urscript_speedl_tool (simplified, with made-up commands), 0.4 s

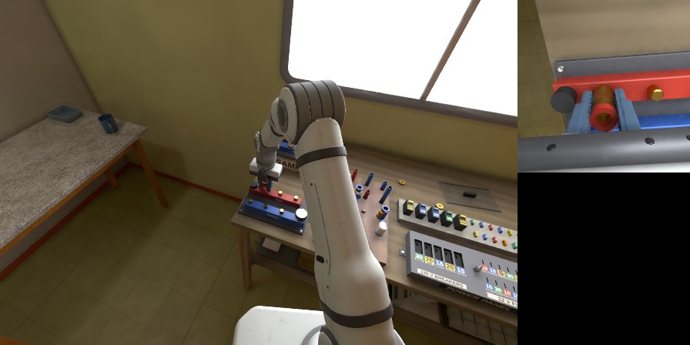R 25 705 609, 0 100 0, 93 0 -37, 26. Base. Camera 744, 0 72 70, 100 0 0

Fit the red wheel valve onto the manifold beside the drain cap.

speedl(in_tool([0.001, 0.001, -0.016, 0.00, 0.00, 0.00]), a=5)
rq_move(254)
set_base([0.000, 0.000, 0.000])
